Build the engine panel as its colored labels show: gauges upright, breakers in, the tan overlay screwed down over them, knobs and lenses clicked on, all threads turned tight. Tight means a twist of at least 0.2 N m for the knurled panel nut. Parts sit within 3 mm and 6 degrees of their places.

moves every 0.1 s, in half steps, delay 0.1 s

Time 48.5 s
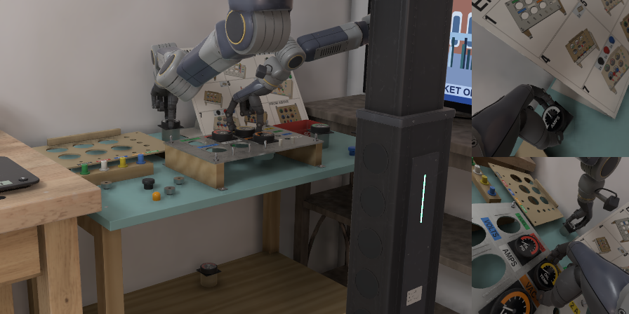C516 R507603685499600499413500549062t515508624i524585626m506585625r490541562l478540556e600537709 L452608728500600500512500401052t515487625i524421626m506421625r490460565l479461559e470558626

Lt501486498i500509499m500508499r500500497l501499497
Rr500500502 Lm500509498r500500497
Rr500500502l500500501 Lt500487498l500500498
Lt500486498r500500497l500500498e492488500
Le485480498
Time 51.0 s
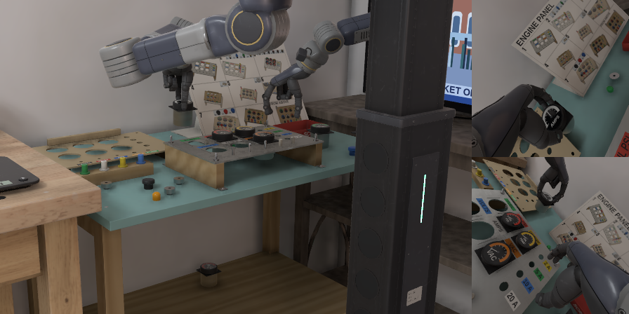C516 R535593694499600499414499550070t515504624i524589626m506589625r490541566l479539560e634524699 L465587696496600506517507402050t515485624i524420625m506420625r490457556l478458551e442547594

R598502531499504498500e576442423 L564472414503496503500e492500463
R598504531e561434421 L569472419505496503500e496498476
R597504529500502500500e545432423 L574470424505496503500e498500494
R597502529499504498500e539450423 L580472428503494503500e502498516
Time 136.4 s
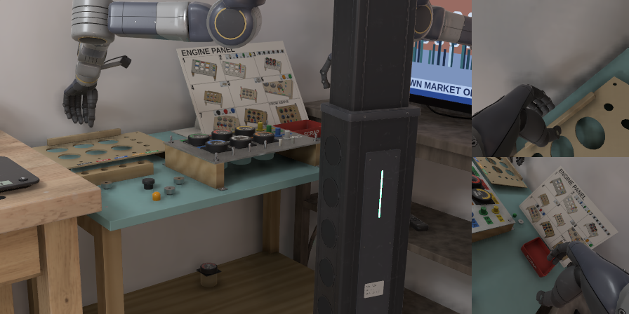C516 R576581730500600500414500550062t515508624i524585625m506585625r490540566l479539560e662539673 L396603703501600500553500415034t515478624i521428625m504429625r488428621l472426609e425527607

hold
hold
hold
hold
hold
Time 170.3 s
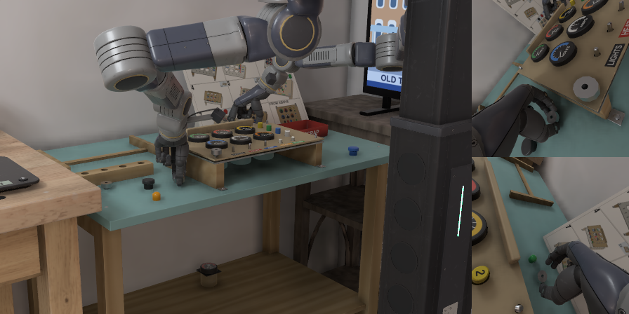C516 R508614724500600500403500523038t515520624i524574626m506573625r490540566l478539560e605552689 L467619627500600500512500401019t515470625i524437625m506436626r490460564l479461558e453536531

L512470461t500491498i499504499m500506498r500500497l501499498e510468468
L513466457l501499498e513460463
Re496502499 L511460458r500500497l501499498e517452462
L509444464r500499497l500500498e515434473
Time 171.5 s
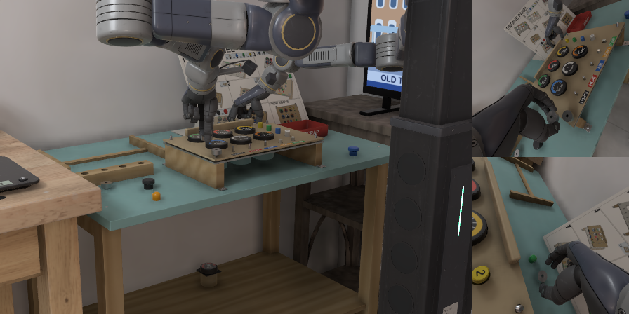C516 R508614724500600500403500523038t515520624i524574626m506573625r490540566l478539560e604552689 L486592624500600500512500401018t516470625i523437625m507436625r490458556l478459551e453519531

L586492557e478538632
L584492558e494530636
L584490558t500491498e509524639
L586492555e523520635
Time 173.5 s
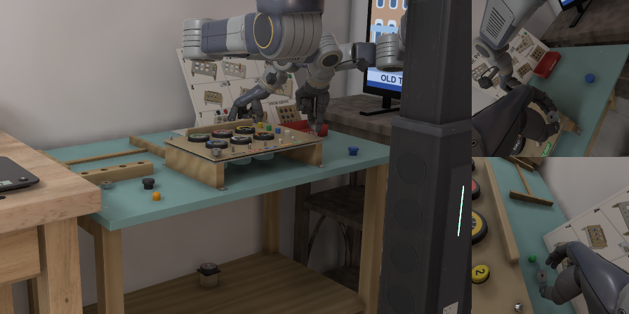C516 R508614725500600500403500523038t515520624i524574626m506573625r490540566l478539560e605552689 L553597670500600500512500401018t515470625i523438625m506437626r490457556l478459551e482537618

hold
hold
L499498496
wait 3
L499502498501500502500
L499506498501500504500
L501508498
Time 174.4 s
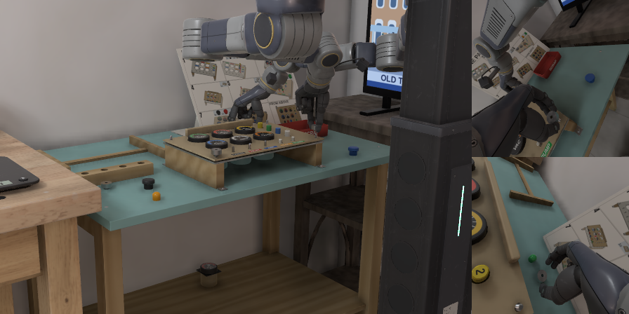C516 R508614725500600500403500523038t515520624i524574626m506573625r490540566l478539560e605552689 L553597670500600500512500401018t515470625i523438625m506437626r490457556l478459551e482537618

L501508498e502500501
L499508496e500498500
L499508496
L499508496
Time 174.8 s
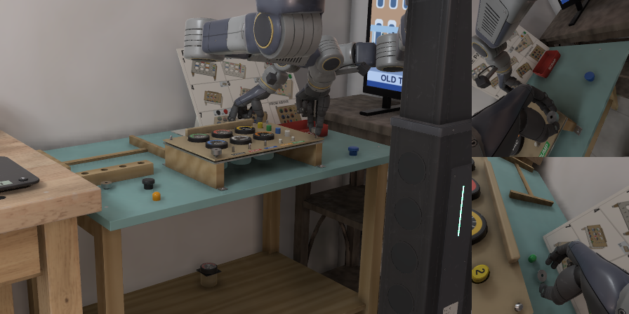C516 R508614725500600500403500523038t515520624i524574626m506573625r490540566l478539560e605552689 L553599670498600500512500401018t515470625i523438625m506437626r490457556l478459551e483537618

L499506498500508500500
L499504498500544500500
L499500496498582501500e444476463
L499500496498586501500e455456471
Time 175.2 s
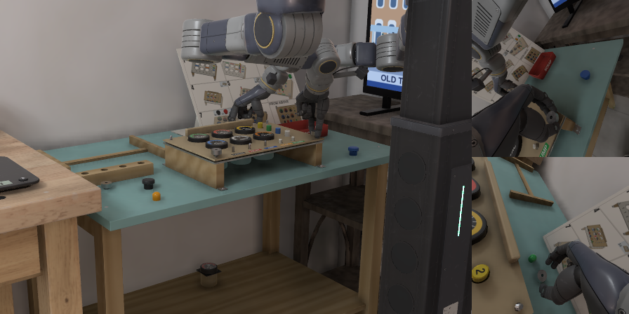C516 R509614725500600500403500523038t515520624i524574626m506573625r490540566l478539560e605552689 L553601670498600500505500400018t515470625i523438625m506437625r490457556l478459551e480538616

L499500496499574498500e472456481
L499500496499568498500
L499500498500566500500
L499500498498562501500t498488497
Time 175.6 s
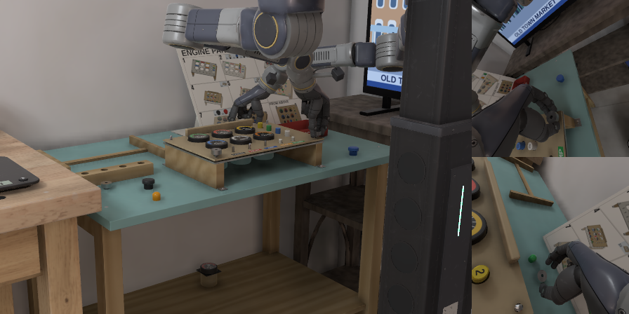C516 R508614725500600500403500523038t515520624i524574626m506573625r490540566l478539560e605552689 L553601670498600500441499419017t516470625i523438625m506437625r490457556l478459551e473529611

L499500498498562501500
L499500498500548500500
L499500498501524498500
hold
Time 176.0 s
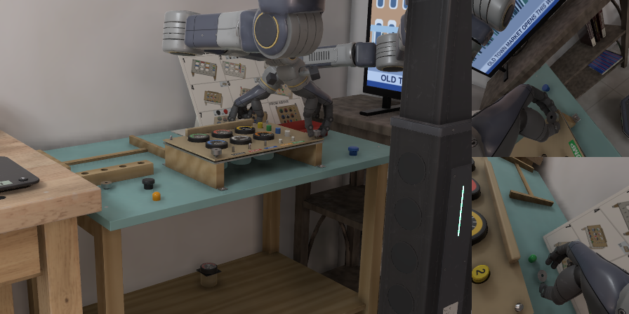C516 R508614725500600500403500523038t515520624i524574626m506573625r490540566l478539560e605552689 L553601670498600500413498451018t516470625i523438625m506437625r490457556l478459551e472534610

hold
Lt498490497i500503499m500506498
R501502498t500502500i500499500m500499500 Lt497492498i500502499m500505498
R499510498t500506499i500496499m500497499r500500498l501500498 Lt497491497i500503499
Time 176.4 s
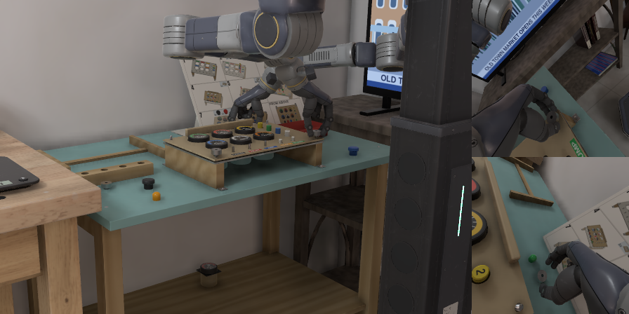C516 R508614724500600500403500523038t515520624i524574626m506573625r490540566l478539560e605552689 L553601670499600500411499453018t516470625i524438625m506437625r490457556l478459551e472535610

R499518498t500501500i500499500m500499500r500500499l501500499
R499520496t500504500i500497500m500497500r500500499 Lt498490497i499503499
R501518496t500500501i500500501m500500501r500500501e490504501 Lt498489497m500506497
R501514498t500505500i500497500m500498500r500500499 Lt498488497i499504499m500507497
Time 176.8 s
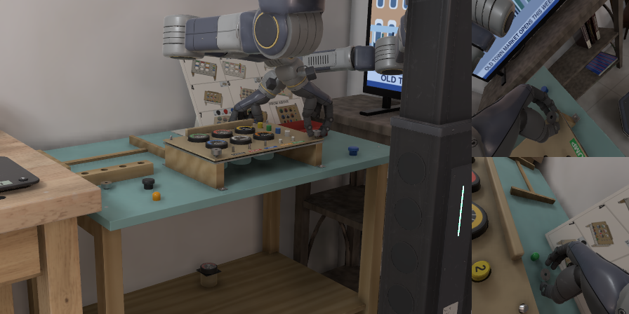C516 R508618724500600500403500523032t515524624i524571625m506571625r490540565l479539559e604554688 L553601670499600500412499453018t515470625i524438625m506437625r490457556l478459551e472535610

R499510498t500503500i500495500m500495500r500500501l500500501
R499506496t500504500i500494500
Rt500503500i500495500m500495500
Rt500503500i500494500m500495500
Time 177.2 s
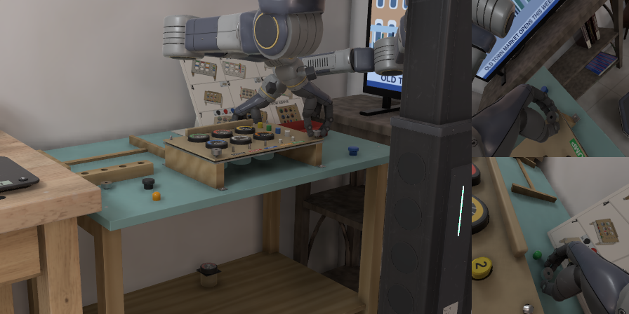C516 R508620724500600500403500523023t515528624i524566626m506566625r490540566l479539560e603554688 L553601670499600500412499453018t515470625i524438625m506437625r490457556l478459551e472535610

Rt500501500i500496500m500495500
Rt500499500i500499500m500495500
Rt500503499i500497499m500499499
R499500498t501509498i499496499m500499499r500500498l500500498
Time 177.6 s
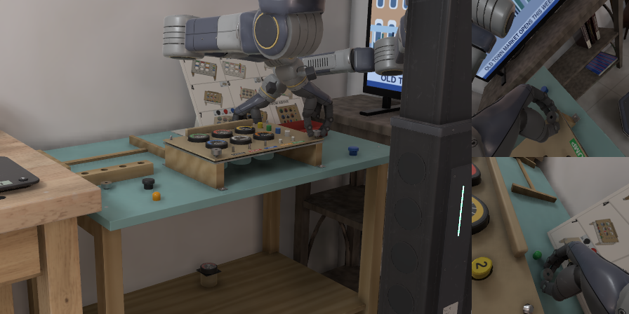C516 R508620724500600500403500523021t515527625i524563626m506562626r490540566l479539560e603554688 L553601670499600500412499453018t515470625i524438625m506437625r490457556l478459551e472535610

Rt501512497i499494498m500498498r500500497
Rl501500497
Rm500496498r500500497l501501497
Rr500500497
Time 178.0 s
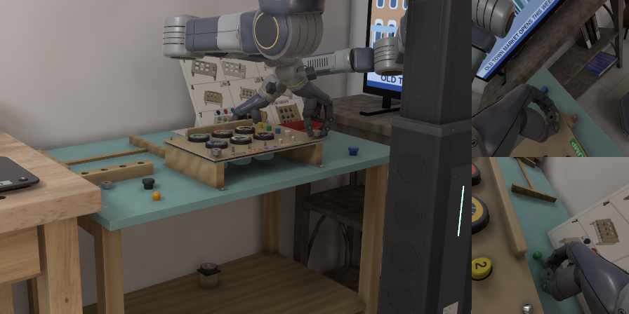C516 R508620724500600500403500523019t515529624i524563626m506563625r490540563l479539557e603554688 L553601670499600500412499453018t515470625i524438625m506437625r490457556l478459551e472535610

Rt501511498i499493499r500500497l500500498
Ri499493498r500500497l500500498
R499498496t501511497l500500498
Rr500501497l500501498
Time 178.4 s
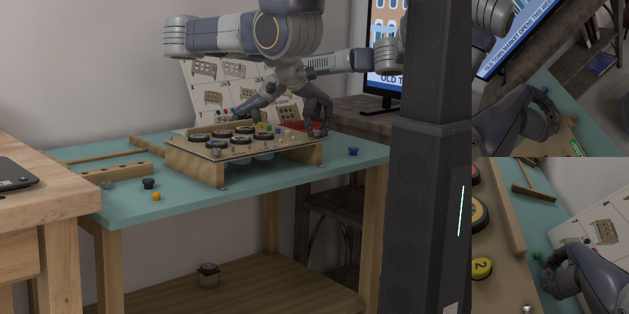C516 R508620724500600500403500523019t515529624i524562626m507563625r490540560l479540555e603554688 L553601670499600500412499453018t515470625i524438625m506437625r490457556l478459551e472535610

Rt501512497l500501498
R501496498 Lt499491498i499503499m500505498
R501482498500498500500t502512497r499501498l500501498 Lt499497499i500501499m500502499
R501464498 Lt500501500i500499500m500499500
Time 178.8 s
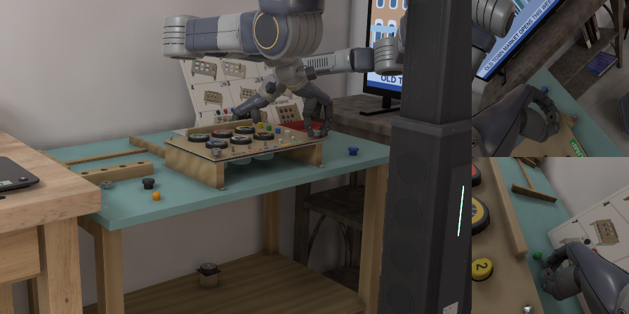C516 R508619724500600500403500523019t515529624i524562626m507563625r490541557l478541552e603554688 L553601670499600500412499453018t515470625i523438625m506437625r490457556l478459551e472535610

R501444496500496500500 Lt500502500i500498500m500498500
R505430495500492500500r500502499 L501496498t500503500i500497500m500497500
R510426491500490500500e514464513 L501484498t500504500i500496500m500496500
R514430484500490500500 L499468496t500504500i500496500m500496500r500501502l500501502e496478499
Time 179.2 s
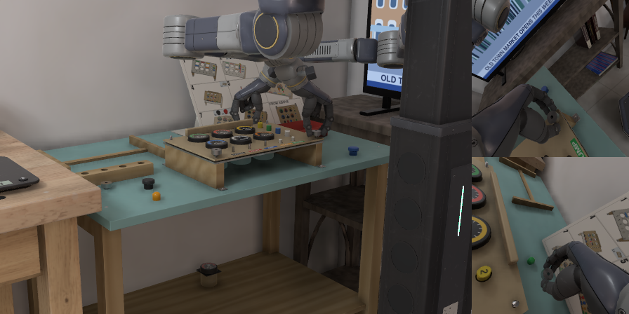C516 R509609724500600500402500519019t515529624i524562626m507563625r490542556l478542551e605550689 L553601670499600500412499453023t515473625i524435625m506435625r490457556l478459551e472535610

R519442478500490500500 L489456491t500506499i500493500m500494500r501504503l500501504
R522454475500492500500 L475452484500498500500m500495500r500501505l500501503
R529472471500492500500 L450460476500496500500r500501503l501501505
R534484466500492500500 L427472468500496500500t500501500r500499505e451490443
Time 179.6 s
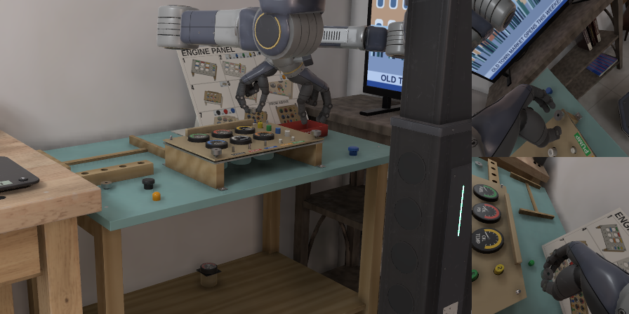C516 R514595719499600500401499512019t515529624i524562626m507563625r490543555l478542551e612544691 L549591669499600501412499452036t515479624i524428625m506428625r490459560l478460555e469530608

R537494461500494500500 L415486461500496500500r500501505l501501504e448494431
R539502460499494498500 L408496459498494501500e450506423
R531510471 L408504459498494501500r500500502e455514419
R516514483498498501500 L408506461500494500500r500500501e464514421
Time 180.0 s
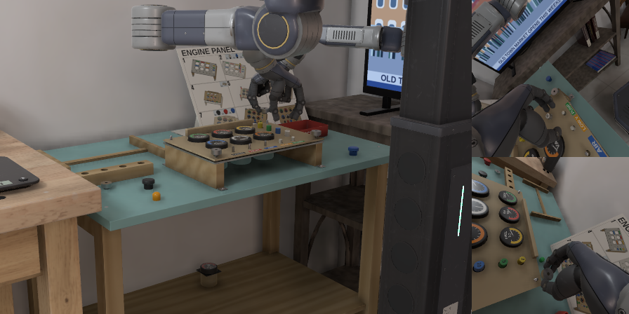C516 R522595712500600501400500507019t515529624i524562626m507563625r490543555l478542551e621544690 L529588661499600500414499449037t515480624i524427625m506427625r490460565l479461559e458529593

R506512492 L408508459500494500500r500500501e470510421
L408508459500494500500e476512421
L408508459498494501500e481512422
L408506461498492501500e489514428
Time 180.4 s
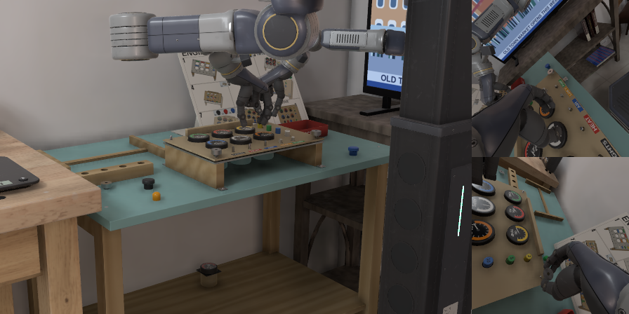C516 R523597710499600500400499506019t515529624i524562626m507563625r490543555l478542551e624546689 L509590652499600501417499445037t515480624i524427625m506427625r490460566l479461559e451531574

L406506461500492500500e493512429
L408508461500492500500e496508433
L408508459498492501500e500512440
L408506461498494501500e503512449
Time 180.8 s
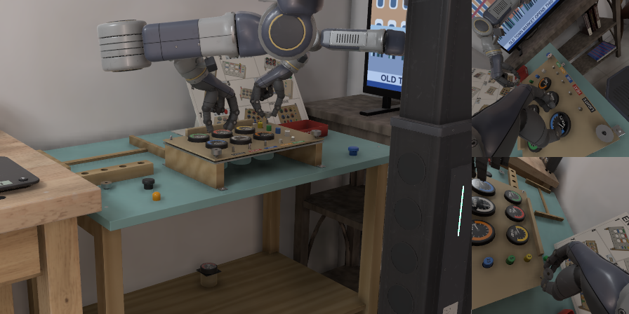C516 R523597710499600500400499506019t515529624i524562626m507563625r490543555l478542551e624546689 L488592644499600500420500440037t515480624i524427625m506427625r490460566l479461559e449534557

L408506461500494500500e504508455
L408506461500492500500e505508459
L408506461500492500500e506508463
L408508461500492500500e505506474
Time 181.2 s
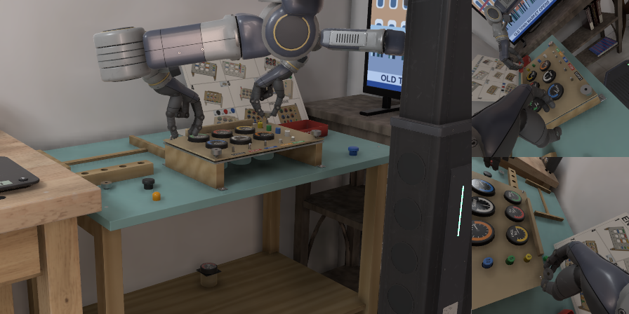C516 R523597710499600500400499506019t515529624i524562626m507563625r490543555l478542551e624546689 L467594635500600500424500435037t515480624i524427625m506427625r490460566l479461559e450536545

L408506461500494500500e503502482
L410506460498494501500
L411510462498494501500
L411516462500494500500e501508504
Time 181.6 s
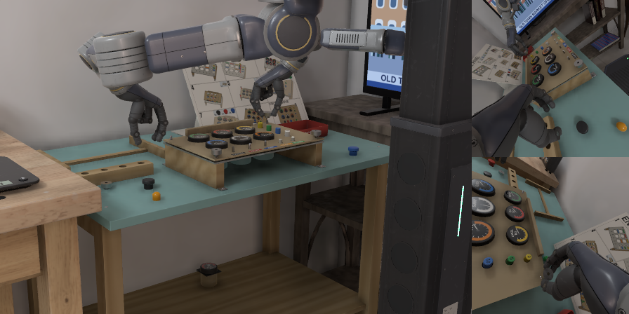C516 R523597710499600500400499506019t515529624i524562626m507563625r490543555l478542551e624546689 L446596626500600500427500431037t515480624i524427625m506427625r490460566l479461559e451537540

L415530463501494502500e499508511
L425544467499494502500
L446554477498496501500
L467556486500496500500
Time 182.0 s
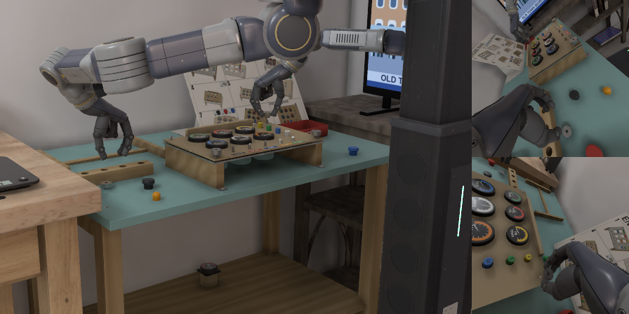C516 R523597710500600500400500506019t515529624i524562626m507563625r490543555l478542551e624546689 L428604619500600500430500428037t515480624i524427625m506427625r490460566l479461559e451541541

L485548492
Rt503512497m499496499 L497534497
L501516498
hold
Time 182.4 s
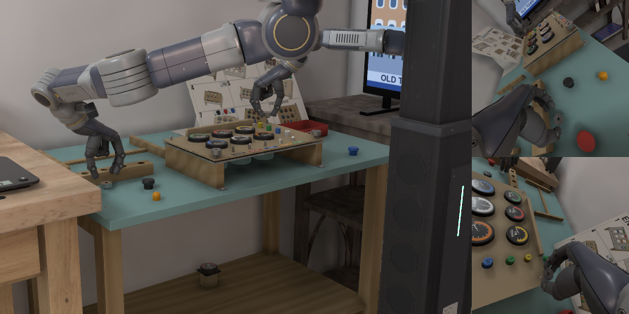C516 R523597710500600500400500506019t516529624i524563626m506563625r490543555l478542551e624546689 L424613618501600500431501427037t515480624i524427625m506427625r490460566l479461559e452546544

L502498499
hold
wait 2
L504498501
R504498501
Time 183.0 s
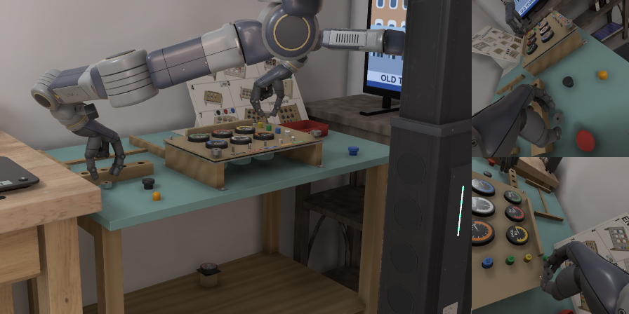C516 R523597710500600500400500506018t516529624i524563626m506562625r490543555l478542551e624546689 L424613618500600500431500427037t515480624i524427625m506427625r490460566l479461559e452547544

hold
hold
Rt500512497
hold
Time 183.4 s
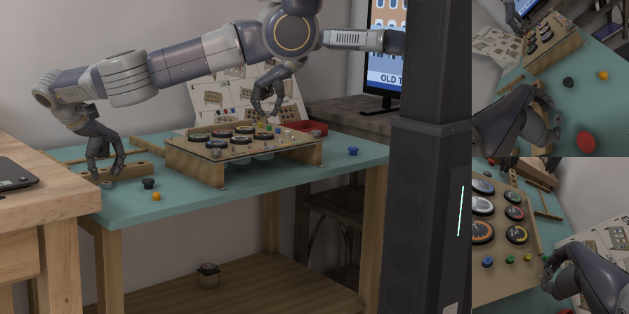C516 R523597711499600500400500506018t516529624i524563626m506562625r490543555l478542551e624546689 L425613618500600500431500427037t515480624i524427625m506427625r490460566l479461559e452547544

R501502498
R500506500498500501500
R500506500
R502506499498500501500
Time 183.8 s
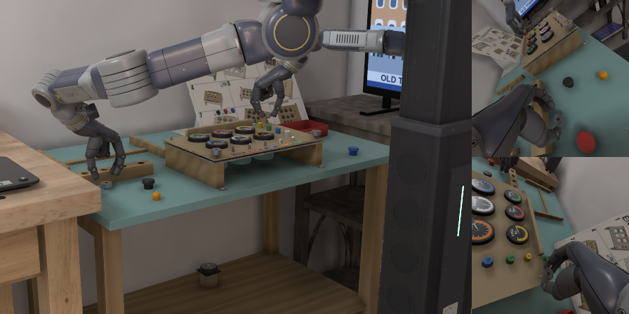C516 R523598711499600499400499506018t515529624i524563626m506562625r490543555l478542551e624547689 L425613618500600500431500427037t515480624i524427625m506427625r490460566l479461559e452547544

R502508499
R502508499
R501508498
R501508498
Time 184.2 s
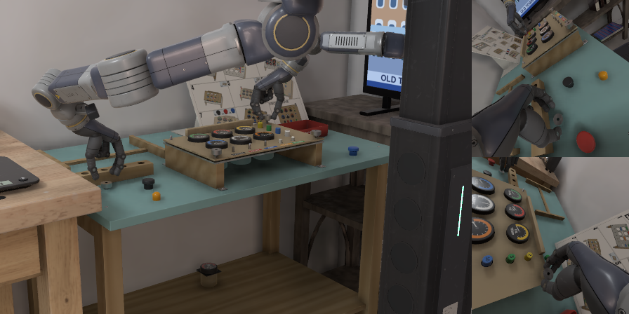C516 R523599711499600498400499506018t515529624i524563626m506562625r490543555l478542551e623548688 L425613618500600500431500427037t515480624i524427625m506427625r490460566l479461559e452547544

R502506499500518500500
R501502498499550498500e506518492
R501500498499574498500e497552480
R502500499499586498500e477582469
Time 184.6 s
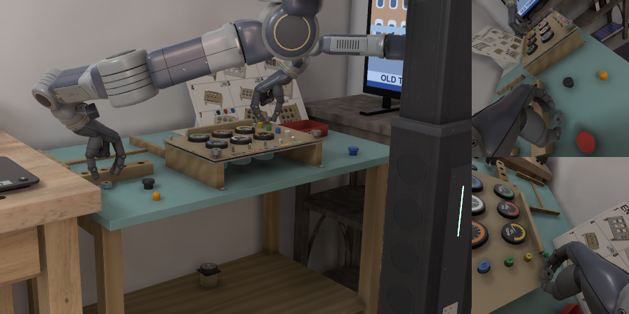C516 R523601711500600498403500523018t514529624i524562625m506563625r490543555l478542551e624550687 L425613618500600500431500427037t515480624i524427625m506427625r490460566l479461559e452547544

R502500499501594498500e453590463
R502500501501600498500
R502500501499602498500t504512497
R502500501501574498500
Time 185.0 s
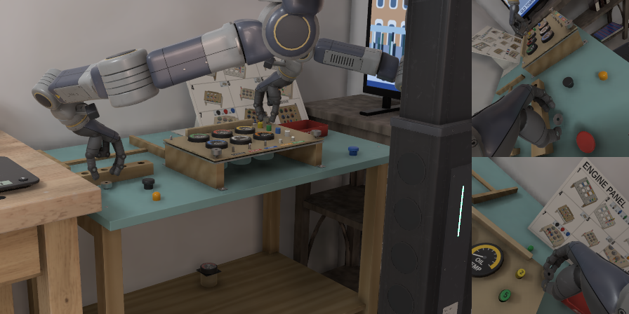C516 R523601710500600498440501580018t514529624i524562625m506563625r490543555l478542551e616566681 L425613618500600500431500427037t515480624i524427625m506427625r490460566l479461559e452547545

R502500501502532499500
hold
R504500501500502500500
hold
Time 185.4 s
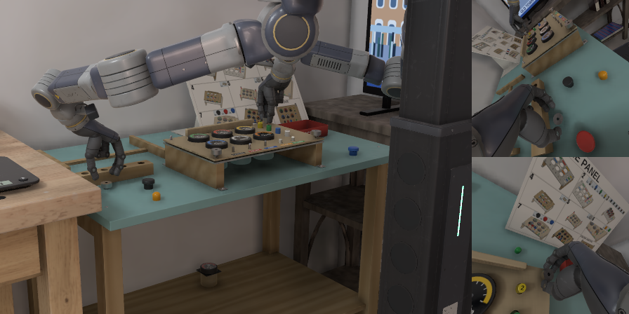C516 R523601711499600498470501595018t515529624i524561625m506563625r490543555l478542551e609567681 L424614618500600500431500427037t515480624i524427625m506427625r490460566l479461559e452547545

Rt502512497m501497500 Lt500499500m500501500
Rm501497499 L504504501t500498500
Rt502513496m500497499 L504512501t500500501
R502500499 L504518501t500498500e498500509
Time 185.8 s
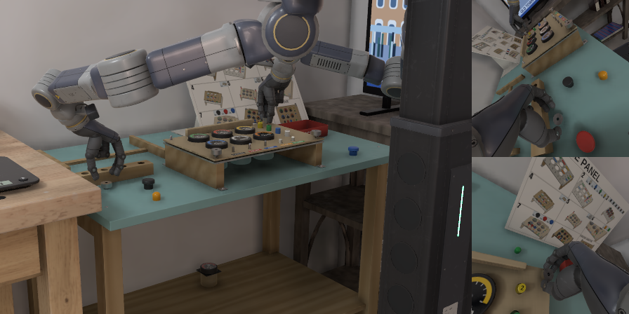C516 R523601711499600498470501595018t515529624i524562625m506563625r490543555l478542551e609567681 L424614618500600500431500427037t515479624i524427625m506427625r490460566l479461559e452547545

L502520499t500499500e500502508
L502516499t500497499m500501500
Rt503512497 L502514499t500499500
Rt503510498i499495499m500498500 L502510499t500496500i500504500m500504500
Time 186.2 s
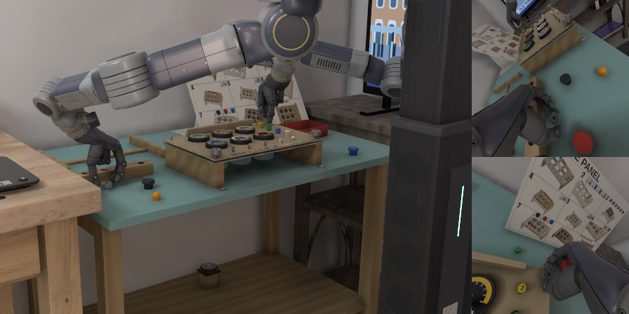C516 R523601711499600498470501595018t515529624i524562625m506563625r490543555l478542551e609567681 L425618618500600500431500427035t515478624i524427625m506428625r490460566l479461559e452548546

Ri499496499 L504506499m500504500
Rr500500501 Lt500496500m500504500
Rt502511497i499495498m500497499 L502498499t499496500i500504500m500504500
Lm500504500
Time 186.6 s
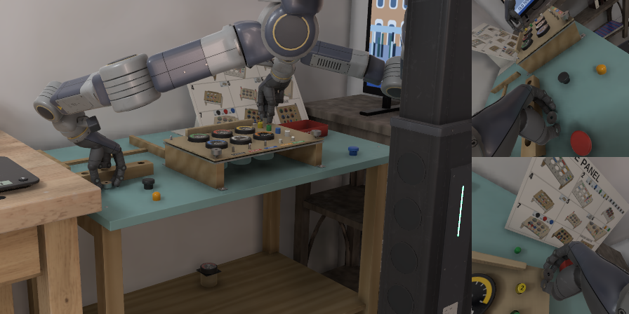C516 R523601711499600498470501595019t515529624i524562626m506563626r490543556l478542551e609567681 L425620618500600500431500427027t516473624i524431625m506432625r490460566l479461559e453549546

Rt502510498i499495499m500498499 Lt500496500i500504500m500504500
Lt500499500i500504500m500502500
Rt502510497 Lt500501500m500499500
Rt502512497i498494498m500497499 Li500504501
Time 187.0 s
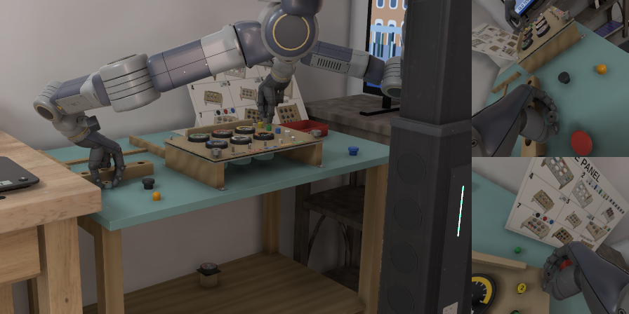C516 R523601711499600498470501595019t515529624i524562626m506563626r490543556l478542551e609567681 L425620618500600500431500427021t515471625i524435625m506435625r490460566l479461559e453549546

Rt503513496m500496498 L502486501500498500500i500504500
Rt502510497i499495498m500497499r500500499 L504470501500494500500i500505500
L513454511500486500500t500496499i500502499m500502499
Ri499496499m500498500 L523446525500478500500t501492498i499502499m500504499r500500498l500500499
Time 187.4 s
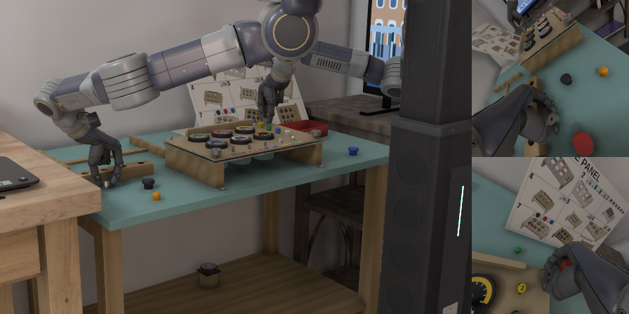C516 R523601711499600498470501595018t515529624i523562625m506563625r490543556l478542551e609567681 L425618618500600500432500426021t515472624i524439626m506434625r490460566l479461559e452548545

L531446537500472500500t500499500i500501500m500501500r500500499e496472478
Rm500498499 L537454546500468500500t500498501i500503501m500504501r500500501l500500501
L539464550500466500500t500499501
L539470550500466500500t500496500i500502500m500505500r500500501
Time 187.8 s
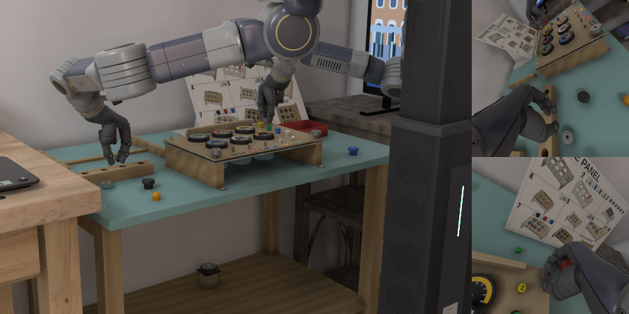C516 R523601710499600498470501595019t515529624i523562626m506563626r490543556l478542551e609567681 L430607625500600500447500415014t515468624i524442625m506437625r490460565l478461558e452543539

L540474547500466500500t500495500m500505500e496474499
Ri499495498m500497499 L540478547502464501500t500497499i500502499m500502499l501500499e492466508
Rt502509498i500495499 L540480547502464499500t499500500i500499500m500501500l501500500
L540478547500466500500t500499500i500501500m500501500
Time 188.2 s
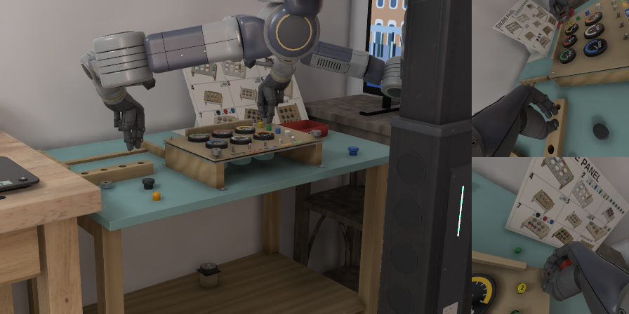C516 R523601711499600498470501595019t515529624i523562626m506563625r490543556l478542551e609567681 L438601635500600500470500404006t515464624i524444625m506442626r490460566l478461560e451537539

L538478548500466500500t500494499i499502499m500503499r500500498l500500499
Re498500501 L540478549502466499500t500500501i500499500m500501500r500500499l500500499e491442544
L543480552500464500500t500500501i500499500r500500501l499500500
L544480556500464500500t500502501r500500501l500500501
